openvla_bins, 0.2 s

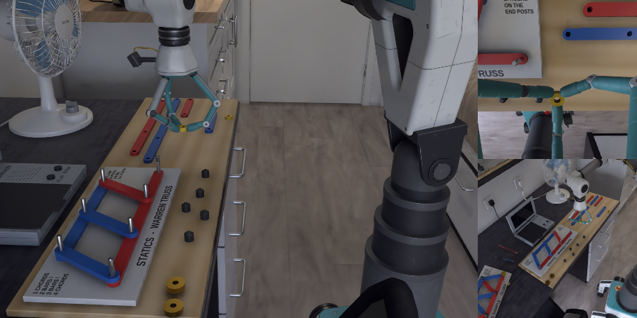R -120 -40 1071, 1 90 45, 56 -37 74, 14, tips 0 -11 166, 10 5 167, -15 9 167. Base. Camera 513, 0 -90 -44

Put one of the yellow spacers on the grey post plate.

118 139 109 128 128 128 0 128 128 128 128 128 128 128 128 128 128 128 128
